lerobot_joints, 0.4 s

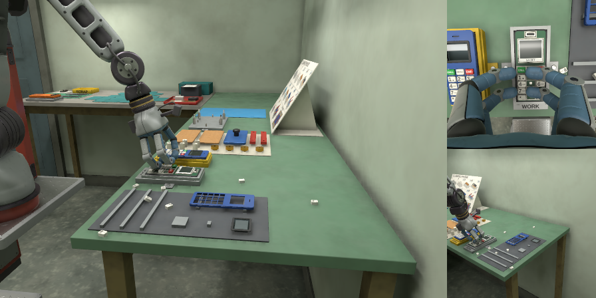R joints -14 5 137 -14 19 116, 734 81 854, 34 0 -94, 0 -100 0, 13, tips 18 -15 130, 18 14 130, -18 15 131, -18 -15 131. Torso joints 263. Base. Camera 964 -663 1141, -11 95 -31, 99 12 0
{"j1.pos": -13.7, "j2.pos": 5.1, "j3.pos": 137.0, "j4.pos": -13.9, "j5.pos": 18.9, "j6.pos": 116.3, "grip.pos": 10, "thumb_x.pos": 18.4, "thumb_y.pos": -15.0, "thumb_z.pos": 130.3, "index_x.pos": 18.4, "index_y.pos": 14.0, "index_z.pos": 130.4, "middle_x.pos": -18.4, "middle_y.pos": 15.0, "middle_z.pos": 130.5, "ring_x.pos": -18.4, "ring_y.pos": -15.1, "ring_z.pos": 130.5, "t1.pos": 262.6, "forward.pos": 0.0, "left.pos": 0.0, "turn_left.pos": 0.0}

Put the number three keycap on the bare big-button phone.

{"j1.pos": -13.2, "j2.pos": 4.5, "j3.pos": 136.6, "j4.pos": -11.1, "j5.pos": 20.1, "j6.pos": 112.8, "grip.pos": 12, "thumb_x.pos": 18.4, "thumb_y.pos": -15.6, "thumb_z.pos": 130.2, "index_x.pos": 18.4, "index_y.pos": 15.4, "index_z.pos": 130.5, "middle_x.pos": -18.4, "middle_y.pos": 15.8, "middle_z.pos": 130.6, "ring_x.pos": -18.4, "ring_y.pos": -15.8, "ring_z.pos": 130.6, "t1.pos": 262.6, "forward.pos": 0.0, "left.pos": 0.0, "turn_left.pos": 0.0}
